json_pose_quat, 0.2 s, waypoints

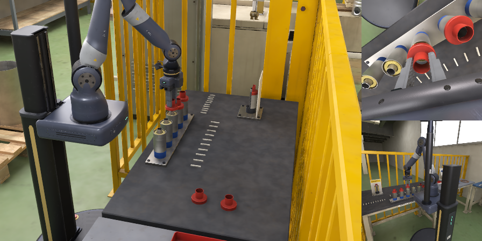R 358 148 169, 0 0 -100, 26 97 0, 27. Base. Camera 813 -1412 908, -23 86 -45, 97 26 0
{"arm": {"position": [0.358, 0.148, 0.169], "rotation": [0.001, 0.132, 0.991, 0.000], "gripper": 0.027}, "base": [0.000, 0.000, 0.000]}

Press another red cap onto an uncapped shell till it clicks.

{"arm": {"position": [0.358, 0.148, 0.166], "gripper": 0.001}, "base": [0.000, 0.000, -0.001]}
